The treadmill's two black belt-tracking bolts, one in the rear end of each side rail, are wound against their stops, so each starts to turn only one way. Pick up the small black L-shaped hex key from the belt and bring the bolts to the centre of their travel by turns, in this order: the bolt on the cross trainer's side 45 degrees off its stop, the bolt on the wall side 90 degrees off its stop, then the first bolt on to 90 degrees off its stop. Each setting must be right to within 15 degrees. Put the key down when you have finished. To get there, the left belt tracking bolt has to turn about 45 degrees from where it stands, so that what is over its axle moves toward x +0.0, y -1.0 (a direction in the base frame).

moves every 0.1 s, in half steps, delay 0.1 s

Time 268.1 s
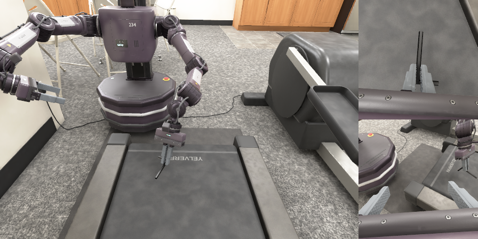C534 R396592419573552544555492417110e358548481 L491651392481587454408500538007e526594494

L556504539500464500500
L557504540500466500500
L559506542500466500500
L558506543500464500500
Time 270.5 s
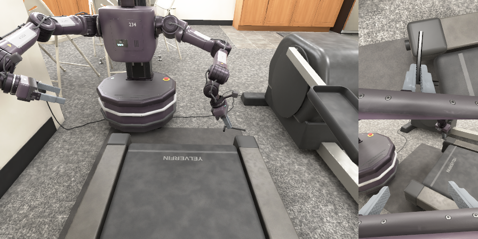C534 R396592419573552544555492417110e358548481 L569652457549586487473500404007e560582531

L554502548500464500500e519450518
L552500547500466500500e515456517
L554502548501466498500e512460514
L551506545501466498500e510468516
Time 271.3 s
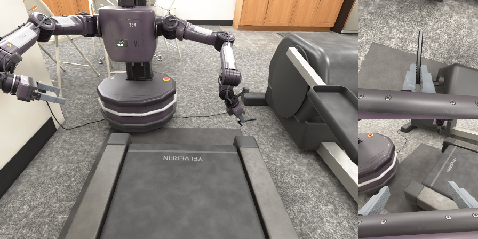C534 R396592419573552544555492417110e358548481 L590658476556582511521498402007e564571532

L507572501497500465500
L507560498499502463500
L505544497499502466500
L504530498499500469500
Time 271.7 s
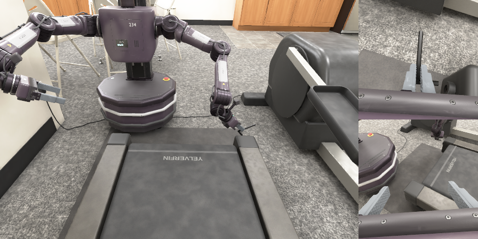C534 R396592419573552544555492417110e358548481 L592672476575565511520493402007e559582525

L501520498500500474500
L501514498501500480500
L502508491
L500504487500500497500
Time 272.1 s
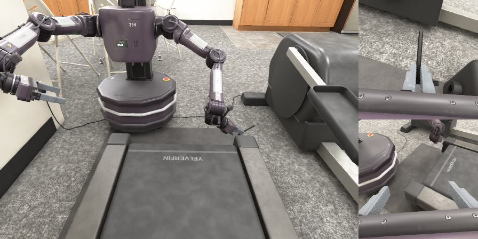C534 R396592419573552544555492417110e358548481 L593676476586551511519489402007e553590520

hold
L501502496
hold
hold
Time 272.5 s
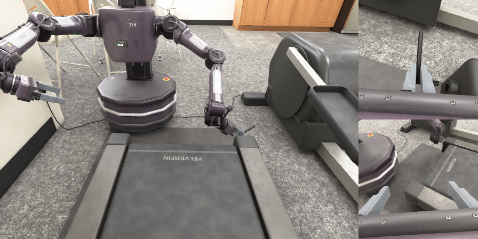C534 R396592419573552544555492417110e358548481 L593676475586550511519489402007e552591519

hold
hold
L500502500
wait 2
L499500492
L498498483
L496498479
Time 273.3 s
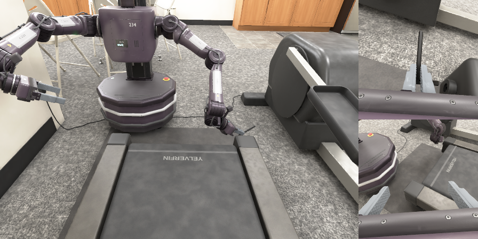C534 R396592419573552544555492417110e358548481 L592675474586550511519489402007e552591519

L497500482501502498500
L496500479
L495500478
L493502477
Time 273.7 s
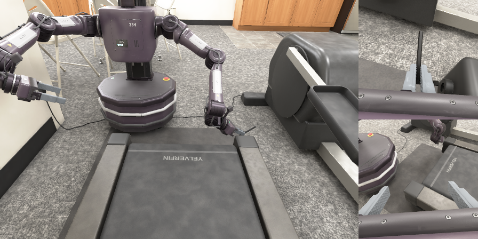C534 R397592419573552544555492417110e358548481 L593675473586550509516489402007e552590519

L492502475
L490502477
L487502477
L486504476
L485504478
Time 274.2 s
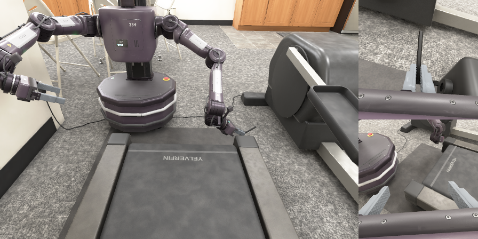C534 R396592419573552544555492417110e358548481 L593675472586550508515488402007e552590519

L485502478
hold
L486504476
L487506477
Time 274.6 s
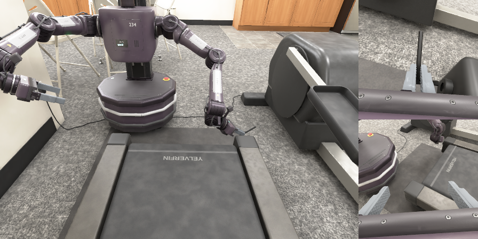C534 R396592419573552544555492417110e358548481 L593675473586550508516488402007e552590519

R501504493 L487504477
L487500477507500498500
L489500476508504493500
L489500476506506492500
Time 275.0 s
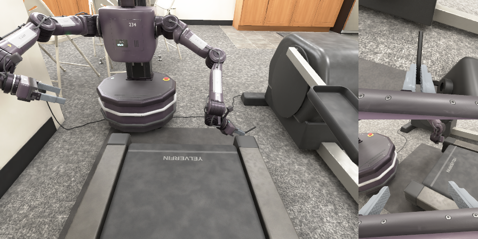C534 R396592419573552544555492417110e358548481 L593675472586550508515489402007e552590519

L489504476509506502500
L490504477510508510500
R498504493 L492502475509508502500
L492500478507506491500
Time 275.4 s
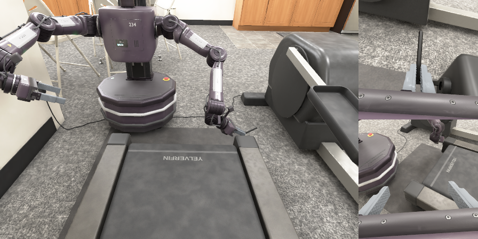C534 R397592419573552544555492417110e358548481 L593675471586551503508493401007e554587520

L492500478507504495500
L491504480508504503500
L491504480506504502500
L492502481506502499500
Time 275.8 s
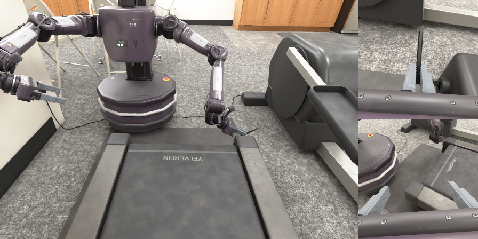C534 R396592419573552544555492417110e358548481 L594674470587550500502497400007e555586521

L491502483504500498500
hold
hold
L490504487
L489504491
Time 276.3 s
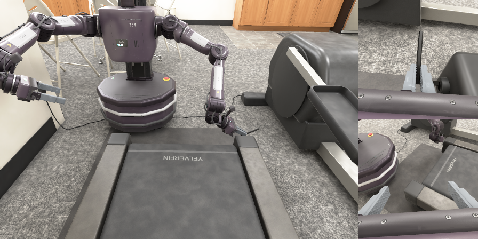C534 R396592419573552544555492417110e358548481 L595674470587550498499498400007e556585521

L490504500
L489504504
L491504508498494499500
L497506513494488498500
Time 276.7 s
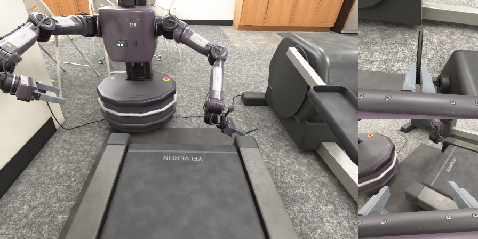C534 R396592419574552544555492417110e357548481 L593674470587549500501498400007e555586520

L500506516491482498500
L500506516490480500500
L497506513490482500500
L497504508492486501500
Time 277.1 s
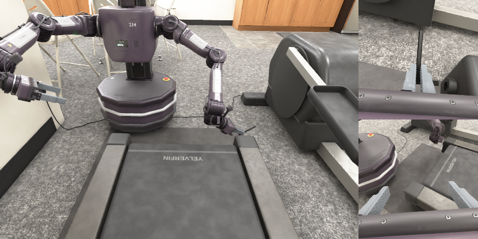C534 R397592419573552544555492417110e358548481 L593675474587549508514491401007e553589520

R495504493 L495504493
L497502485
L502502488
hold
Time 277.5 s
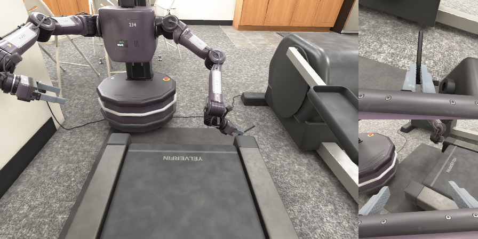C534 R396592419573552544555492417110e358548481 L592675473586550511519489402007e551591519

hold
hold
L499504489
L498504480
L498504480
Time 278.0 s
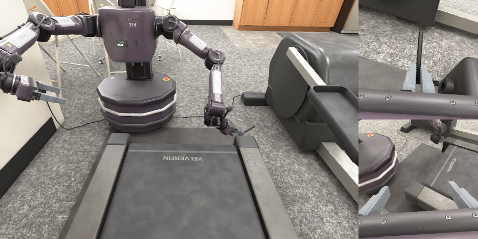C534 R396592419573552544555492417110e358548481 L592675473586550510518489402007e551591518

L498502480
L496502479
L495504478
hold
